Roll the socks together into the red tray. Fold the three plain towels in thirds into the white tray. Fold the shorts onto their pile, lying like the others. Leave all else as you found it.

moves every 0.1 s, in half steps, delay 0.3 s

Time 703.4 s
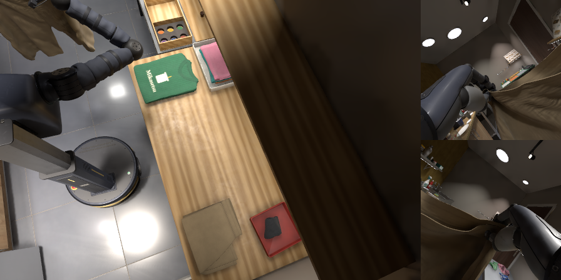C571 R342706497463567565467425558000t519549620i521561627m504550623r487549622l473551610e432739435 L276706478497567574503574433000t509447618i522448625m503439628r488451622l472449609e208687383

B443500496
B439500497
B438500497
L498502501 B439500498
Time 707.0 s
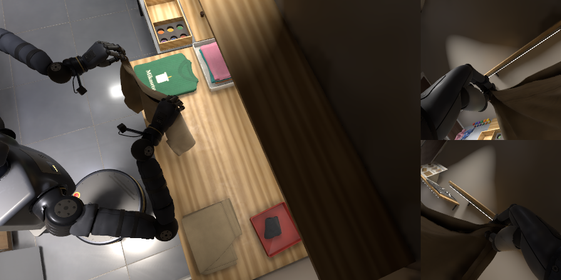C571 R487706349536567565532426559000t519549620i521561627m504550623r487549622l473551610e480739239 L436706396562567540444574463000t509447618i522448625m503439628r488451622l472449609e320687405

B497501431
B497501436
B497501440
B497501445
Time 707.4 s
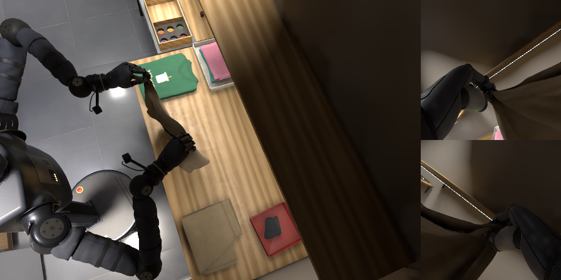C571 R498706318548567557544426551000t519549620i521561627m504550623r487549622l473551610e466739209 L458706374569567527437574476000t509447618i522448625m503439628r488451622l472449609e349687407

B498501451
R498498501 B498501457
L497500503 B499501462
B499501468
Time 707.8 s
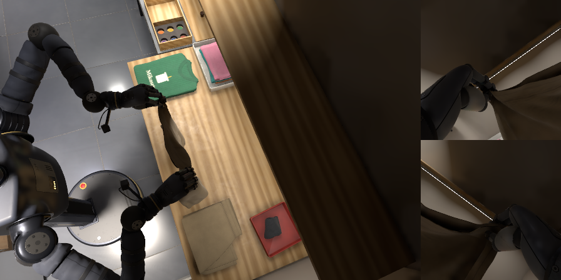C571 R502706287558567546552426541000t519549620i521561627m504550623r487549622l473551610e451739187 L473706350573567513434574488000t509447618i522448625m503439628r488451622l472449609e372687403

B499501475
R497498503 L500498503 B499501482
R498498504 L497498503 B500501489
hold
